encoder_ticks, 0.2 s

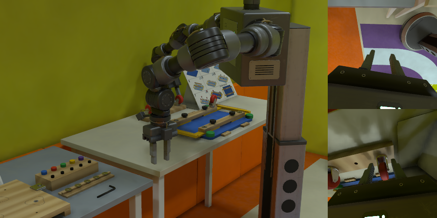R joints 65 68 -122 38 -69 44 107, 239 -720 55, -27 29 -92, -73 -69 0, 49. L joints 97 50 -122 113 -64 -6 -88, 450 361 143, 0 0 -100, -85 -53 0, 43. Torso joints 852. Base. Camera 602 1794 727, -11 -96 -28, -99 12 0
2785,2822,660,2477,1261,2546,3266,49,3156,2616,656,3329,1324,1983,1045,43,852,0,0,2048

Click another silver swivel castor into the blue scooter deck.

2762,2812,665,2464,1280,2556,3274,49,3156,2616,656,3329,1324,1982,1045,43,852,0,0,2048
